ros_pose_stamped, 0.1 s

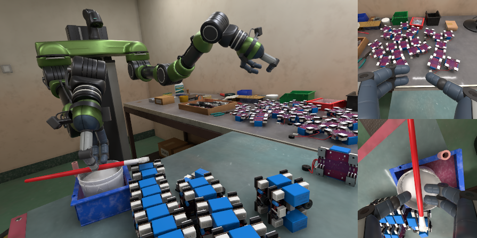R 806 -247 91, 16 -7 -99, -90 41 -17, 22, tips 0 -19 130, 12 20 131, -12 18 131. L 845 346 252, 0 76 -65, 99 -7 -9, 28, tips 0 23 130, 12 -21 131, -12 -22 131. Camera 1245 -313 290, -80 55 -25, 58 81 -10
right_pose: {position: {x: 0.8059, y: -0.2474, z: 0.0914}, orientation: {x: -0.538, y: 0.839, z: -0.072, w: 0.047}}
right_gripper: {position: 0.0215}
right_thumb: {thumb_x: 0.0000, thumb_y: -0.0195, thumb_z: 0.1298}
right_index: {index_x: 0.0115, index_y: 0.0201, index_z: 0.1309}
right_middle: {middle_x: -0.0115, middle_y: 0.0183, middle_z: 0.1308}
left_pose: {position: {x: 0.8449, y: 0.3459, z: 0.2517}, orientation: {x: -0.678, y: -0.604, z: -0.279, w: 0.314}}
left_gripper: {position: 0.0281}
left_thumb: {thumb_x: 0.0000, thumb_y: 0.0233, thumb_z: 0.1298}
left_index: {index_x: 0.0115, index_y: -0.0214, index_z: 0.1307}
left_middle: {middle_x: -0.0115, middle_y: -0.0223, middle_z: 0.1307}

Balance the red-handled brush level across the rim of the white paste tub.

right_pose: {position: {x: 0.8043, y: -0.2466, z: 0.1165}, orientation: {x: -0.538, y: 0.839, z: -0.072, w: 0.047}}
right_gripper: {position: 0.0211}
right_thumb: {thumb_x: 0.0000, thumb_y: -0.0195, thumb_z: 0.1297}
right_index: {index_x: 0.0115, index_y: 0.0190, index_z: 0.1309}
right_middle: {middle_x: -0.0115, middle_y: 0.0191, middle_z: 0.1306}
left_pose: {position: {x: 0.8448, y: 0.3458, z: 0.2518}, orientation: {x: -0.678, y: -0.604, z: -0.279, w: 0.313}}
left_thumb: {thumb_x: 0.0000, thumb_y: 0.0231, thumb_z: 0.1297}
left_index: {index_x: 0.0115, index_y: -0.0217, index_z: 0.1308}
left_middle: {middle_x: -0.0115, middle_y: -0.0222, middle_z: 0.1305}
